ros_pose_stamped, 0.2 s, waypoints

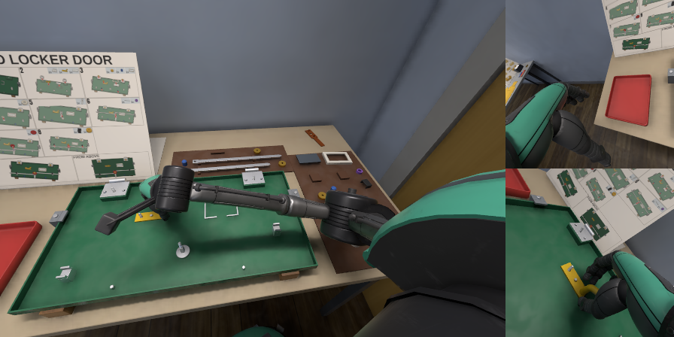R 473 -5 54, 10 5 -99, 97 21 10, 28, tips 15 25 125, 24 68 125, 7 69 125, -10 40 66, -22 40 58. L 399 399 260, 1 -1 -100, -94 -34 -1, 96, tips 15 12 123, 21 -106 124, 4 -106 125, -13 -107 122, -28 -104 102. Base. Head -30 40. Camera 118 -42 498, 60 -38 -70, -49 -87 5
right_pose: {position: {x: 0.4733, y: -0.0048, z: 0.0538}, orientation: {x: 0.627, y: 0.777, z: 0.048, w: 0.024}}
right_gripper: {position: 0.0283}
right_thumb: {thumb_x: 0.0150, thumb_y: 0.0253, thumb_z: 0.1247}
right_index: {index_x: 0.0239, index_y: 0.0685, index_z: 0.1251}
right_middle: {middle_x: 0.0065, middle_y: 0.0686, middle_z: 0.1254}
right_ring: {ring_x: -0.0099, ring_y: 0.0405, ring_z: 0.0656}
right_little: {little_x: -0.0216, little_y: 0.0397, little_z: 0.0585}
left_pose: {position: {x: 0.3988, y: 0.3989, z: 0.2599}, orientation: {x: -0.819, y: 0.573, z: -0.005, w: 0.000}}
left_gripper: {position: 0.0960}
left_thumb: {thumb_x: 0.0151, thumb_y: 0.0120, thumb_z: 0.1231}
left_index: {index_x: 0.0211, index_y: -0.1057, index_z: 0.1242}
left_middle: {middle_x: 0.0040, middle_y: -0.1062, middle_z: 0.1253}
left_ring: {ring_x: -0.0125, ring_y: -0.1069, ring_z: 0.1215}
left_little: {little_x: -0.0281, little_y: -0.1044, little_z: 0.1022}
base: {forward: 0.0000, left: 0.0000, turn_left: 0.000}
head: {pan: -0.518, tilt: 0.692}

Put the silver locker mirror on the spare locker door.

right_pose: {position: {x: 0.4733, y: -0.0048, z: 0.0688}, orientation: {x: 0.627, y: 0.777, z: 0.044, w: 0.017}}
right_gripper: {position: 0.0289}
right_thumb: {thumb_x: 0.0142, thumb_y: 0.0249, thumb_z: 0.1236}
right_index: {index_x: 0.0239, index_y: 0.0685, index_z: 0.1250}
right_middle: {middle_x: 0.0067, middle_y: 0.0686, middle_z: 0.1254}
right_ring: {ring_x: -0.0099, ring_y: 0.0403, ring_z: 0.0652}
right_little: {little_x: -0.0217, little_y: 0.0397, little_z: 0.0583}
left_pose: {position: {x: 0.3988, y: 0.3988, z: 0.2603}, orientation: {x: -0.819, y: 0.573, z: -0.005, w: 0.000}}
base: {forward: 0.0003, left: 0.0001, turn_left: 0.001}
head: {pan: -0.505, tilt: 0.680}
